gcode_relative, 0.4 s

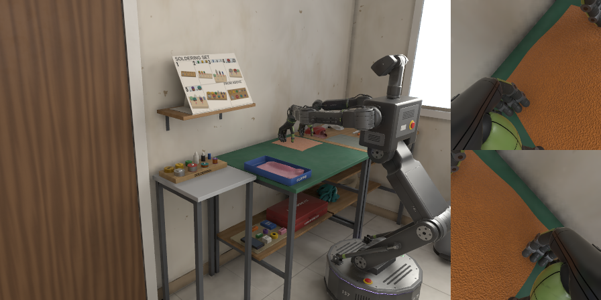R 672 -161 38, -21 -6 -98, 94 25 -22, 61, tips 15 9 125, 21 84 126, 4 84 125, -13 85 122, -28 87 109. L 656 41 40, -19 4 -98, -97 14 19, 60, tips 15 -9 125, 21 -84 125, 4 -84 126, -13 -85 122, -27 -86 109. Base. Camera -854 1781 711, 74 -59 -31, -62 -78 0

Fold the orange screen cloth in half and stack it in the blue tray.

T1 G91 G1 X1.1 Y0.8 Z-9.4
T2 G91 G1 X1.0 Y-0.1 Z-9.7 A0.0 B0.0 C0.0 S59.4
